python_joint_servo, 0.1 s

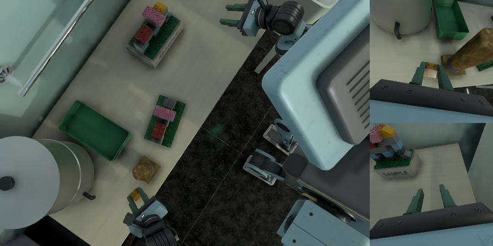R joints 40 -10 -2 129 0 -83 167, 549 -186 81, 80 15 -58, 18 -98 0, 41. L joints 107 99 -99 122 -120 25 25, 466 460 56, 68 -17 -71, -24 -97 0, 30. Torso joints 310. Base. Camera 409 249 1014, 6 -7 -100, -83 -56 -1
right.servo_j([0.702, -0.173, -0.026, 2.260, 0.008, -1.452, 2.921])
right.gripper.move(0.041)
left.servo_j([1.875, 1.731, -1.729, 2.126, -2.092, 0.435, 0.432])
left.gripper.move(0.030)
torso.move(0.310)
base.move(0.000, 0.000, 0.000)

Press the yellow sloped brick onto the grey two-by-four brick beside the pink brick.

left.servo_j([1.916, 1.760, -1.628, 2.198, -2.042, 0.577, 0.472])
left.gripper.move(0.000)
